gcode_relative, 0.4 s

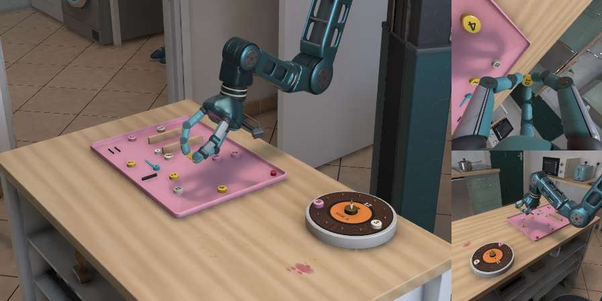R 504 273 110, 66 43 -61, 46 41 79, 18, tips 0 -16 152, 16 9 152, -15 9 151. Base. Camera 684 1746 860, -15 -88 -45, -98 18 -2

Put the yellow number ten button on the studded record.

G91 G1 X-44.4 Y16.7 Z-1.9 A-27.4 B-2.6 C29.4 S3.4
